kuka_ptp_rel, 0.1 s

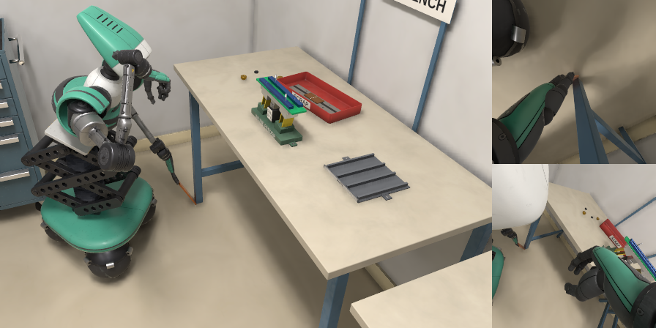R joints 106 45 -18 123 107 -111 19, 413 -149 962, 1 0 -100, 51 86 1, 25, tips 15 27 125, 24 66 126, 6 66 126, -10 40 66, -21 39 60. L joints -9 34 -19 91 152 35 92, 330 386 264, 79 49 -37, 31 20 93, 28, tips 56 -104 74, 26 -144 97, 4 -150 107, -17 -145 97, -40 -123 85. Torso joints 25. Base. Camera 959 -1578 1750, -12 80 -58, 99 16 2

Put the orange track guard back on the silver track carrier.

R: GRIP(24.8)
L: PTP_REL {A1 -0.06, A2 0.16, A3 0.13, A4 0.30, A5 -0.01, A6 0.16, A7 -0.08}
L: GRIP(27.9)
